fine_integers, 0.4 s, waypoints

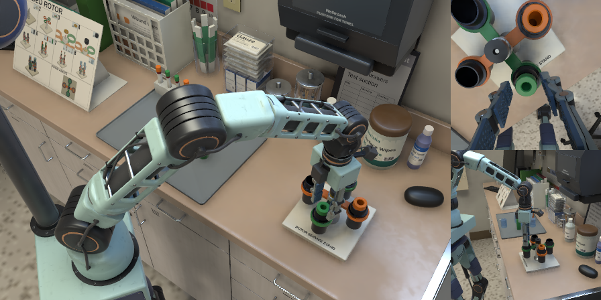R 555 -42 153, -1 1 -100, 18 -98 -1, 47. Base. Camera 145 -570 1077, 20 63 -75, 94 -33 -3
55522,-4217,15313,-31211,-2866,99,4714,0,0,0

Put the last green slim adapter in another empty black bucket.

54291,-1670,18313,-31291,-2789,28,4615,-18,0,1
